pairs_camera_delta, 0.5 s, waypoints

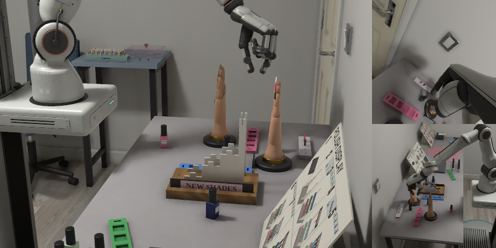R 224 -178 1621, -3 98 22, 98 7 -19, 5, tips 22 47 177, 22 85 179, 9 62 105, -14 57 94, -30 56 84. Base. Camera 627, -1 -94 -33

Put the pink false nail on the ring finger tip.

position x=+152 y=+137 z=+15 rotation rx=-11.6 ry=+1.6 rz=+2.5 grip=+1 thumb thumb_x=+0 thumb_y=+0 thumb_z=+0 index index_x=+0 index_y=+0 index_z=+0 middle middle_x=+0 middle_y=+1 middle_z=-1 ring ring_x=+0 ring_y=+0 ring_z=+0 little little_x=+0 little_y=+0 little_z=-1 | base forward=+0 left=+0 turn_left=+0.0
